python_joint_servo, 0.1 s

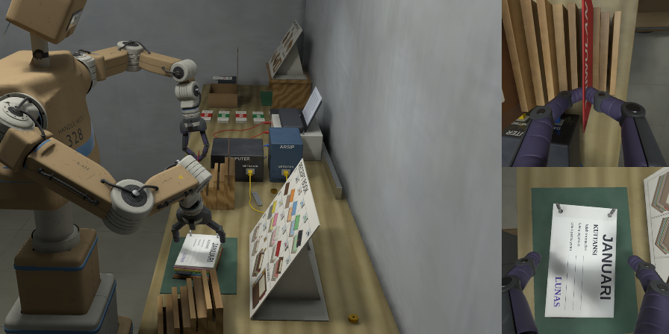R joints 57 12 -67 80 -68 -24 144, 400 5 83, 9 46 -88, 99 -9 6, 112, tips 0 -65 146, 0 63 147. L joints 92 76 -102 99 -69 2 115, 360 473 144, 15 -13 -98, -99 -5 -14, 0, tips 0 6 144, 0 -6 145. Torso joints 551. Base. Camera 510 -1379 859, 2 93 -37, 100 -1 2
right.servo_j([0.997, 0.201, -1.173, 1.397, -1.194, -0.422, 2.507])
right.gripper.move(0.112)
right.move_thumb(0.000, -0.065, 0.146)
right.move_index(0.000, 0.063, 0.147)
left.servo_j([1.611, 1.331, -1.774, 1.726, -1.206, 0.041, 2.002])
left.gripper.move(0.000)
left.move_thumb(0.000, 0.006, 0.144)
left.move_index(0.000, -0.006, 0.145)
torso.move(0.551)
base.move(0.000, 0.000, 0.000)

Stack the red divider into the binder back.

right.servo_j([1.034, 0.232, -1.201, 1.563, -1.195, -0.513, 2.523])
right.gripper.move(0.119)
right.move_thumb(0.000, -0.068, 0.145)
right.move_index(0.000, 0.067, 0.146)
left.servo_j([1.770, 1.191, -1.892, 1.569, -1.357, 0.196, 1.982])
left.move_thumb(0.000, -0.021, 0.126)
left.move_index(0.000, 0.034, 0.114)
